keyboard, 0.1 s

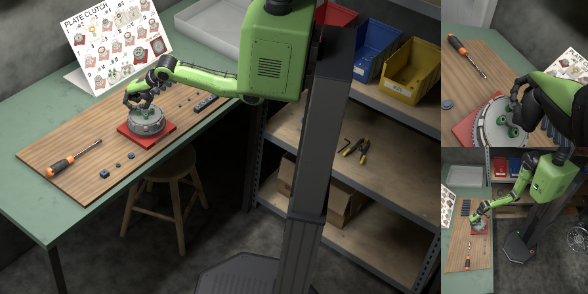R -231 1353 1606, 0 100 0, -92 0 38, 0, tips 11 37 106, 25 54 108, 7 44 76, -10 41 68. Base. Camera 2317, 3 69 73, 100 -4 0

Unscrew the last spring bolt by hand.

> thumb 1 0 0 index -1 1 0
